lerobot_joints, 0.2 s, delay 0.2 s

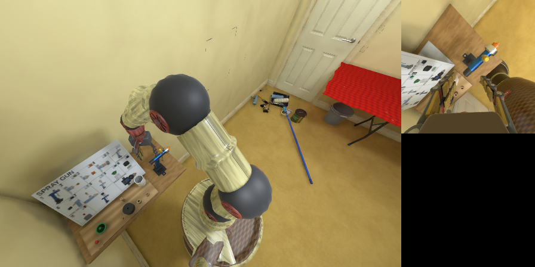R joints 1 -8 47 96 4 46 43, 492 10 235, -1 5 -100, -73 -68 -3, 66. Torso joints 276. Base. Camera 22 134 959, 37 -47 -80, -78 -62 0
{"j1.pos": 0.7, "j2.pos": -8.2, "j3.pos": 46.8, "j4.pos": 96.5, "j5.pos": 4.3, "j6.pos": 45.6, "j7.pos": 43.1, "grip.pos": 50, "t1.pos": 275.8, "forward.pos": 0.0, "left.pos": 0.0, "turn_left.pos": 0.0}

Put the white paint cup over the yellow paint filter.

{"j1.pos": -8.6, "j2.pos": -5.9, "j3.pos": 48.2, "j4.pos": 95.2, "j5.pos": 2.4, "j6.pos": 42.2, "j7.pos": 14.9, "grip.pos": 51, "t1.pos": 275.8, "forward.pos": 0.0, "left.pos": 0.0, "turn_left.pos": 0.0}
